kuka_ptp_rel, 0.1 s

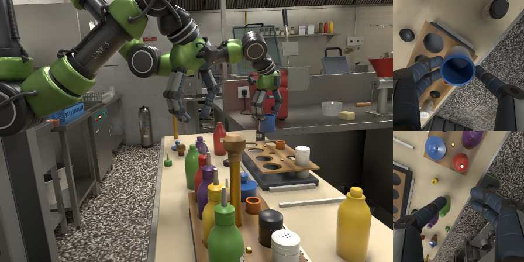R joints 7 -8 137 22 -94 153, 418 -219 1142, 0 0 -100, -88 -48 0, 38, tips 0 -28 145, 12 27 147, -12 26 146. L joints -14 32 69 -26 -72 -137, 696 109 1060, -2 0 -100, 89 46 -2, 46, tips 0 32 145, 12 -31 146, -12 -32 146. Torso joints 813. Base. Camera 367 -790 1238, 9 97 -23, 99 -11 -5

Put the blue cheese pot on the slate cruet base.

R: PTP_REL {A1 -0.02, A2 -0.04, A3 0.05, A4 -0.01, A5 0.00, A6 0.01}
L: PTP_REL {A1 -0.07, A2 0.19, A3 -1.86, A4 -0.36, A5 1.46, A6 0.90}
L: GRIP(31.4)
